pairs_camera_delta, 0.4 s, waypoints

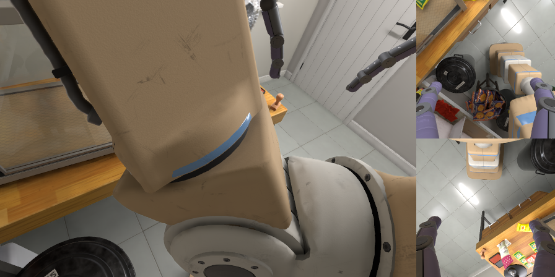R 313 -73 353, -14 64 76, -98 -22 0, 126, tips 0 -74 146, 0 74 147. L 36 -126 347, -14 64 76, 98 22 0, 126, tips 0 75 146, 0 -74 147. Camera 674, 14 -64 -76

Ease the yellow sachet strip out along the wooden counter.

R: position x=-1 y=+3 z=+4 | L: position x=-1 y=+3 z=+4
